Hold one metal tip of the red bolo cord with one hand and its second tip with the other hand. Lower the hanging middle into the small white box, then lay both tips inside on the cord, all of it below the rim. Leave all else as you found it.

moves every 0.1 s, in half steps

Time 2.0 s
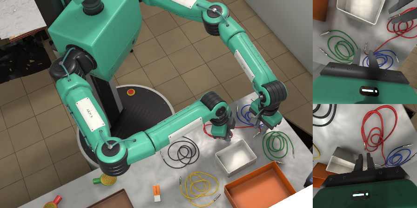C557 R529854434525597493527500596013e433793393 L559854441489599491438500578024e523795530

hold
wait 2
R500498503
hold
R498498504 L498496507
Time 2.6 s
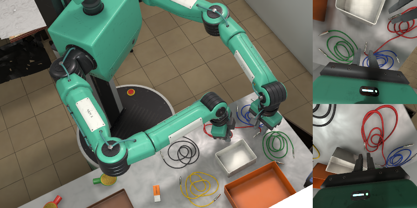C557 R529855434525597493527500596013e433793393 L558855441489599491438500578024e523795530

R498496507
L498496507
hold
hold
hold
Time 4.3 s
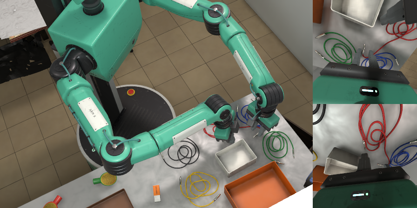C557 R532858432524597491534500594000e436795394 L556857441489599491438500578024e524796531

R500508503 L497508502
R500508503 L498506504
R500508503 L498506504
R500508503 L498508504
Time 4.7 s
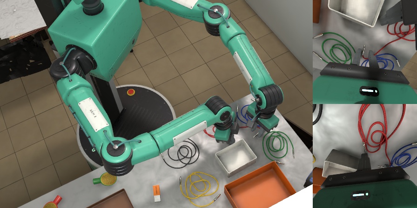C557 R532861433524597491534500594000e436796394 L556859441489599491438500578024e524797531

R498506501e505496503 L498508504
R498506501e505496503 L498506504
R498498501e504508502 L498494504
Re503516500
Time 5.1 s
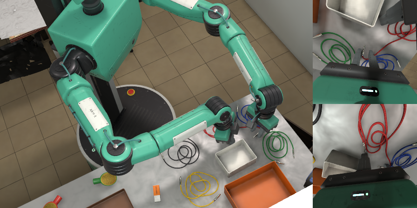C557 R532861432524597491534500594000e436796394 L556859441489599491438500578024e524797531

hold
hold
hold
hold
L500500503
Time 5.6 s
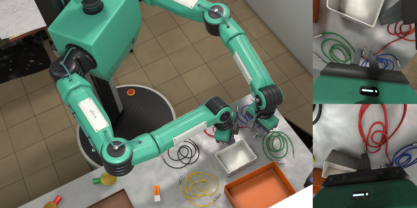C557 R532861432524597491534500594000e436797394 L556859441489599491438500578024e524797531

L500504500502500499500
L498506501
L498498504
L498498504
hold
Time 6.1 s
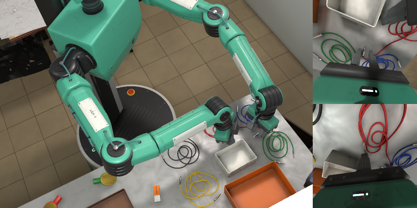C557 R532861432524597491534500594000e436797394 L556860441489599492438500578024e523797530

hold
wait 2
R500498503500500500512 L497498502
R501498504
hold
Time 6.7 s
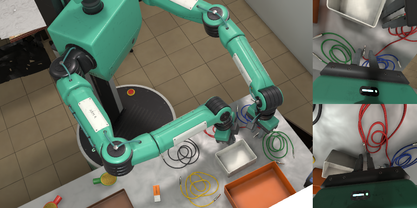C557 R532861432524597491534500594012e436797394 L556860440489599492438500578024e523797530

hold
R491498505
R483498508
R479498509
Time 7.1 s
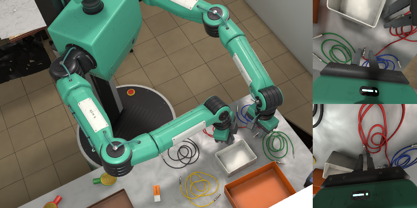C557 R531861433524597491534500594012e435797394 L556860440489599492438500578024e523797530

R479498509
R479498509
R479498509
hold
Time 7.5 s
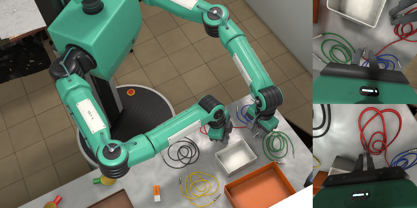C557 R526861435525597491534500594012e433796392 L556860440489599492438500578024e523797530

R495498504
hold
hold
R500498503500500500488 L500498503500500500476
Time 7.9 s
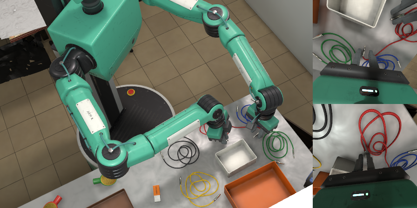C557 R526861435524597491534500594012e432796392 L556860440489599492438500578024e523797530

hold
L498498504
hold
hold
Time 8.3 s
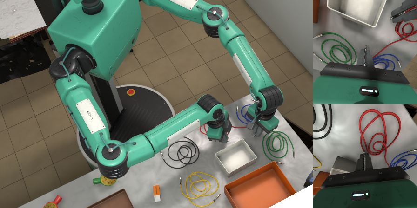C557 R526861435524597491534500594005e432796392 L556860440489599492438500578005e523797529

hold
R500488503 L498488504
R500474503 L497474505
R495452504 L495450507
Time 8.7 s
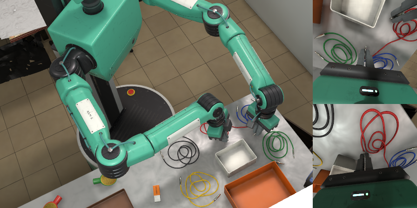C557 R526858435524597492534500594005e432795392 L556857440489599492438500578005e523796530

R491430505500504500500 L492430506498500501500
R485410507501510504500 L486408508495498504500
R481396508503516508500 L480396513495494507500
R476392509503526510500 L475390517493492511500
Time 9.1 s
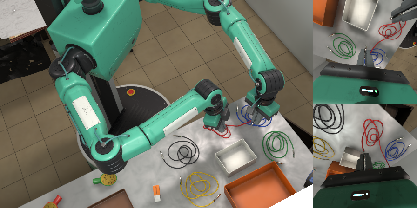C557 R523837436520598491543499590005e431787392 L553836442486598489435500576005e525786534

R471390508506536513500e506442513 L469388519488490514500
R468390508510544515500e508442517 L465388520485486517500
R469390509514552517500e509448518 L466388522484484518500
R471390508516556518500e508452519 L468388520482484519500
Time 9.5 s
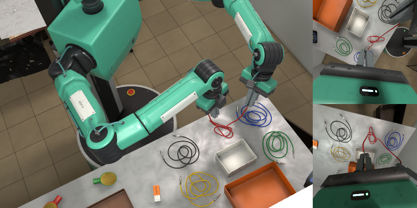C557 R516813437505600495572500569005e432774395 L546811446477594475427500569005e530775546

R474390505518556516500e502450519 L471388518479482519500
R480390503518556514500e497436522 L475388517479482519500
R485392504520556512500e495440522 L481388515481484518500
R491392502522556508500e490442523 L489390511480484516500
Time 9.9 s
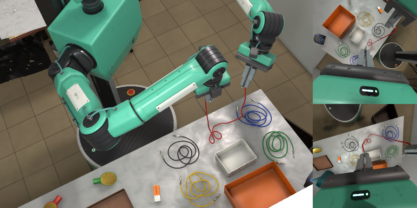C557 R512788437496599510595500532005e430761400 L541786449469585458419500559005e532768556

R498392497522556505500e489442524 L492388509477482516500
R502390496522556503500e493452523 L495388509477482516500
R504390499523556500500e496464521 L493388508477482513500
R506390498523556497500e495468519 L494390502477482513500
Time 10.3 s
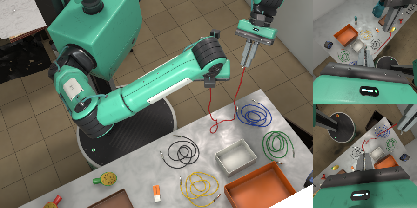C557 R513764436503596528599500489005e427750404 L540762450468572439412500547005e532762563

R509390493523556494500e495468519 L491388495476484511500
R512392486522556493500e495468519 L488390484475482510500
R515398478521556491500e495470519 L485396474475482510500
R518414471520556487500e489476511 L486410463475482510500
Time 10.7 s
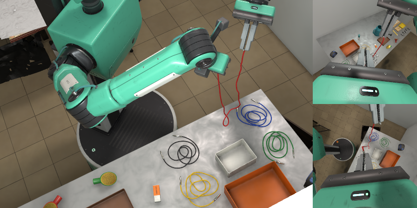C557 R517741432523589539585500448005e425742408 L538738445471557423406500535005e529755564

R519432462519556485500e481486502 L487430451475482510500
R519454457518552484500e474496490 L488454446475484507500
R521474458513548484500 L488474443477484506500
R519490460510540487500 L490490445481486505500
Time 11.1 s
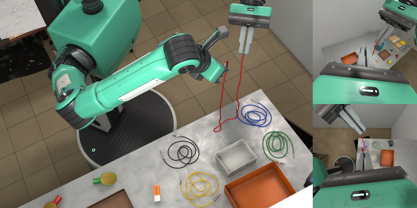C557 R521732422547581535559500419005e419740407 L535730432479541411403500523005e527754560

R516496462509532488500 L492496448484490502500
R515498460505522491500 L492498448488494501500
R512498460501514494500 L496500450493496501500
R508498465 L498500458
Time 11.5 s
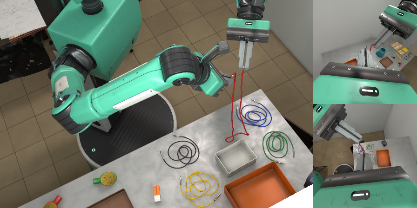C557 R524732413557577530547500412005e416742404 L534730422482535408402500519005e525755552

R505498473 L500498467498498501500
R502498483 L500496480
R501498492 L499498488
R500498497
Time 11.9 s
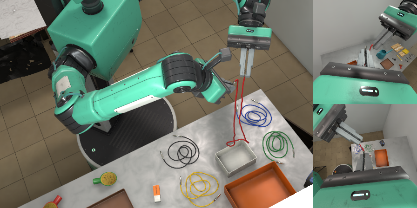C557 R525732408557577530546500411005e417742405 L535730415483534408402499518005e521755545

hold
hold
hold
hold
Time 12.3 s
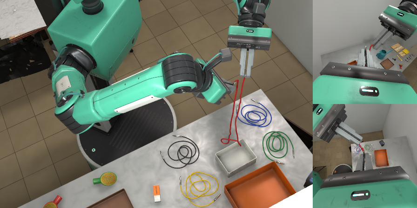C557 R525732408557577530546500411005e418742405 L535730415483534408402499518005e521755545

hold
hold
R497496505
hold
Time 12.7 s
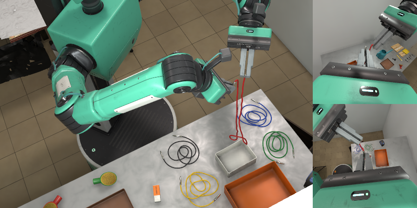C557 R525732408557577530546500411005e417742405 L535730415483534408402499518005e521755545

L498496504
hold
hold
hold
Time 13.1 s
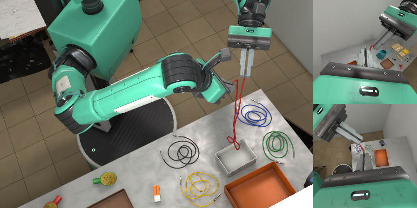C557 R525732408557577530546500411005e417742405 L535729415483534408402499518005e521755545

hold
hold
hold
hold
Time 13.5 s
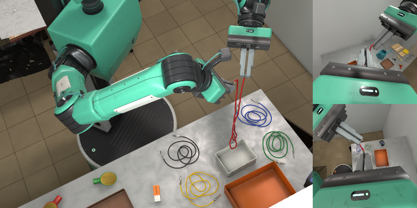C557 R525732408557577530546500411005e417742405 L535729415483534408402499518005e521755545

hold
hold
hold
R498508504 L498508504502500499500
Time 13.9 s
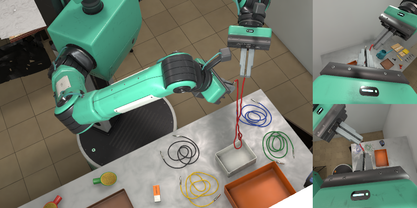C557 R525732408557577530546500411005e417742405 L535730415483534408402500518005e521755545

R499520506 L498520504
R501536504 L500538503506500498500
R501554504500500503500 L501556504509500498500
R501574504 L501574504513500497500
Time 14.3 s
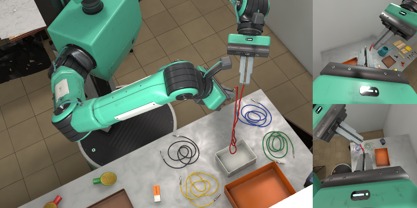C557 R525741408556577529546500411005e415746401 L535738415483538409402500518005e523758546

R502588506500500503500 L501590504516500498500
R501594504497500502500 L501600504518500496500e514524504
R501596504497500502500 L501602504518500496500e513526500
R502598506498500504500 L501602504518500496500e512530496
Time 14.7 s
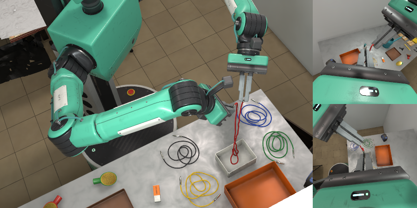C557 R526764408554579528546500411005e410755394 L535763415485551416402500518005e527763549

R502600506 L501602504518502496500e508530491
R502598506498500504500 L501602504518502496500
R501598504498500504500 L501602502518500496500
R502598503498500504500 L501600504518500496500
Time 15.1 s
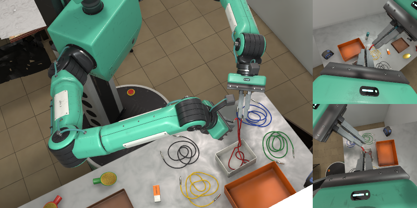C557 R527784409552581527546500411005e407764389 L536783415485561422402500519005e529769548

R502600503 L501600504518500496500
R502598506498500504500e503530490 L502602503516500498500
R502598506e507528492 L500602503517500499500
R502598506497500502500e509532493 L500602503518500496500
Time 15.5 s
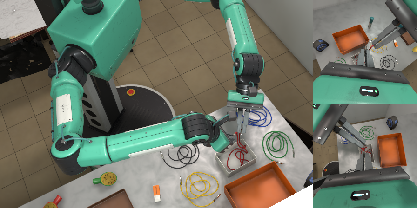C557 R528810409550583526546500411005e407771387 L537809415486572432402499519005e529776545

R501598504498500504500e509536493 L502600503518500496500
R502596503e513534494 L501600504518500496500
R502592503497500502500 L500594503516500495500
R501576504497500502500 L500580503513498497500
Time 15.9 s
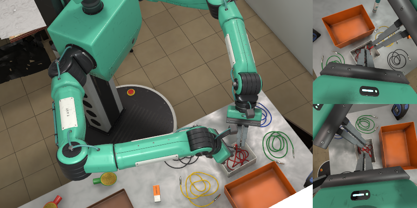C557 R528831410548584525546500411005e408778385 L537832415489581442402500519005e528783539

R501560504 L500562503510498497500
R501540504 L501542504508500497500
R499522506 L500524503504500499500
R498508504498500501500 L498508504
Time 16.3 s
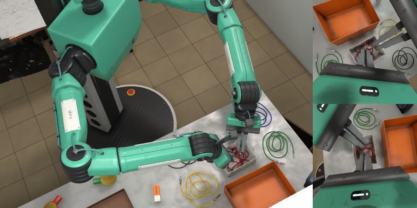C557 R528840410547585525546500411005e410782385 L537840414490584446402500518005e527787536

L498500504
hold
R500498503
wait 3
R500496503
hold
hold
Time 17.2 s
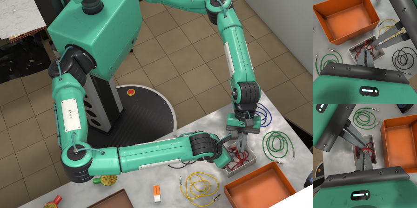C557 R529840410547585524546500411005e410782385 L537840415490584446402500518005e527788536

hold
R498508501 L500506503
R500518500 L498518501
R501530502 L498532501
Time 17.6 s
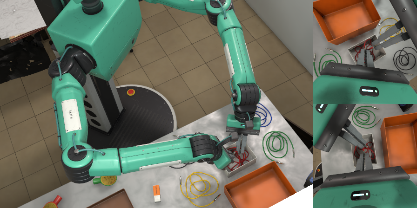C557 R529843409547585524546500411005e410783385 L537843414490584446402500518005e527789536

R500540503 L498540501
R500542503 L500540503
R500536503 L498536504
R500528503 L498528504
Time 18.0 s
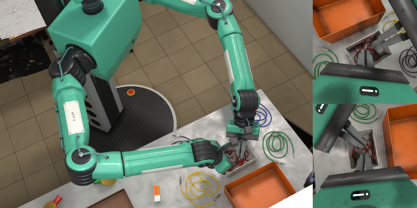C557 R529852409547585524546500411005e411787384 L537853414490584446402500518005e527794535

R497522502 L498522504
R497516502 L498514504
R500508503e510500503 L500508503
L500502503
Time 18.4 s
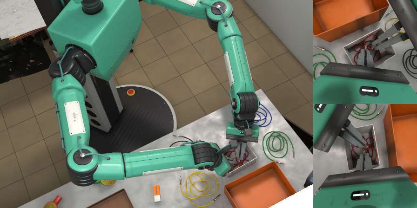C557 R529855409547585524546500411005e412788384 L537856414490584446402500518005e527796535

hold
hold
hold
R498498501500500500510 L498498504500500500510
R500498503500500500509 L498498504500500500509
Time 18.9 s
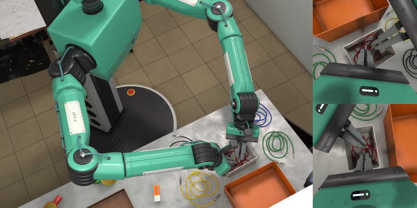C557 R529855409547585524546500411005e412788384 L537856414490584446402500518007e527796535

hold
hold
hold
hold
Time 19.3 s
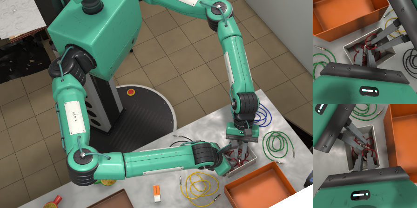C557 R529855410547585524546500411014e412788385 L537856414490584446402500518014e527796535

R497492502 L498492501
R497484502 L498484501
R498470501 L498470504
R498454504 L499452506
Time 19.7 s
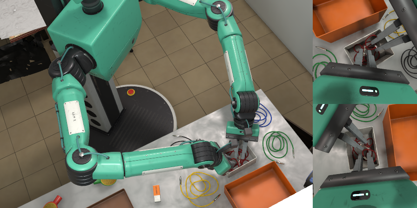C557 R529852409547585524546500411014e411787384 L537853414490584446402500518014e527794535

R494436502 L501434507
R492418499 L500420513
R479414493 L503414526
R463414486e466472499 L507414541e512450534
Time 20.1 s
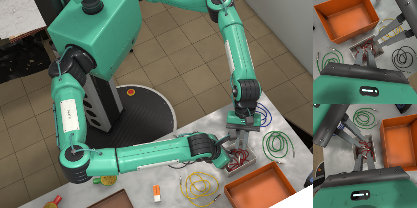C557 R527836408547585524546500411014e408782384 L538837417490584446402500518014e528785539

R451428480e456476496 L509428554
R446450476 L508450562
R453472479 L509472557
R466486483 L507486541
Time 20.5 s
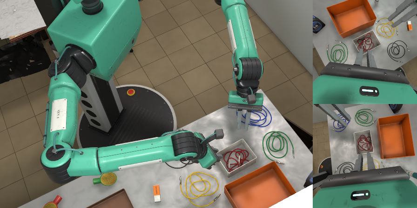C557 R516824403547585524546500411014e396779383 L540825429490584446402500518014e533777551

R481496492 L503494523
R490498497 L500498510
R497498502
hold
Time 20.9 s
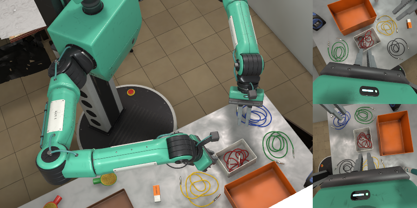C557 R513824401547585524546500411014e394779383 L541825431490584446402500518014e534776554

hold
hold
hold
hold
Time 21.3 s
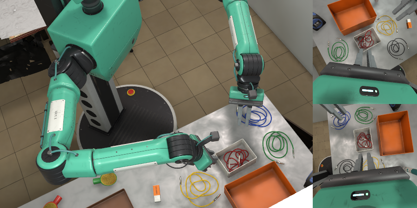C557 R513824402547585524546500411014e394779383 L541825431490584446402499518014e534776554

hold
hold
hold
hold
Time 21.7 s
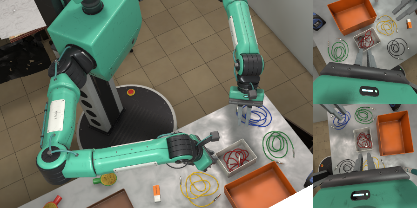C557 R513824401547585524546500411014e394779383 L541825431490584446402499518014e534776554

hold
hold
hold
hold
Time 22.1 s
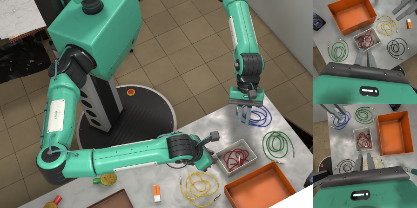C557 R513824401547585524546500411014e394779383 L541825431490584446402499518014e534776554

hold
hold
hold
hold
